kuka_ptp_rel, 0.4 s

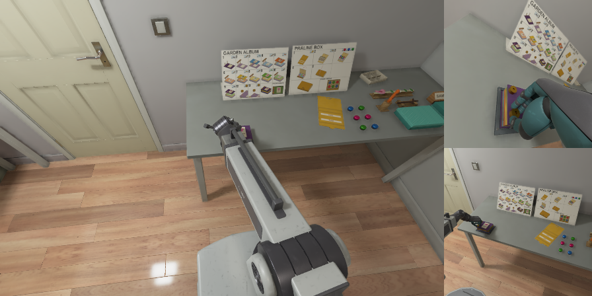R joints -10 75 45 -31 -49 56, 653 48 58, 1 0 -100, 86 -51 1, 12, tips 14 34 121, 24 60 122, 5 61 122, -8 29 64, -17 31 56. Torso joints 675. Base. Camera 25 163 864, 57 -7 -82, -12 -99 0

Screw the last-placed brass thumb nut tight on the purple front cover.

PTP_REL {A1 -2.03, A2 0.34, A3 13.6, A4 -4.69, A5 -7.33, A6 13.47}
GRIP(0.4)
SET_thumb({thumb_x 1.5, thumb_y 3.6, thumb_z -1.9})
SET_index({index_x -0.6, index_y -2.6, index_z -0.3})
SET_middle({middle_x 0.0, middle_y -2.0, middle_z -1.1})
